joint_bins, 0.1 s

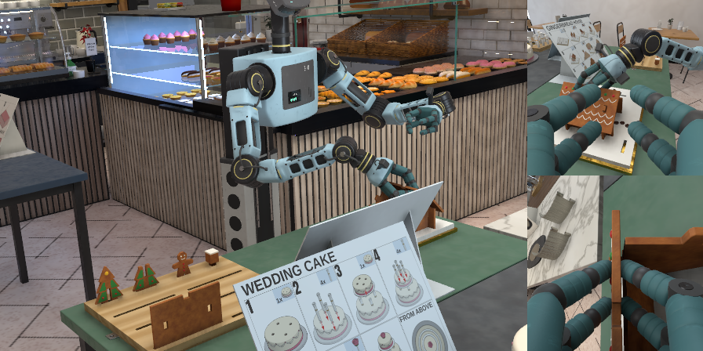R joints 11 24 -14 106 30 -52 143, 601 -177 114, 77 33 -54, -20 -69 -70, 1, tips 19 -8 131, 19 10 131, -19 9 131, -19 -8 130. L joints 33 30 -23 87 114 -74 21, 513 61 246, 0 -99 -15, -100 -1 1, 23, tips 18 20 131, 19 -20 131, -19 -20 131, -19 20 131. Torso joints 714. Base. Camera 1407 -1968 736, -57 77 -28, 81 58 -5

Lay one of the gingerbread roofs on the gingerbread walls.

128 129 128 128 129 128 127 0 128 128 128 128 128 128 128 128 128 128 128 128 128 128 128 128 128 128 128 54 128 128 128 128 128 128 128 128 128 128 128 128 128 128 128 128
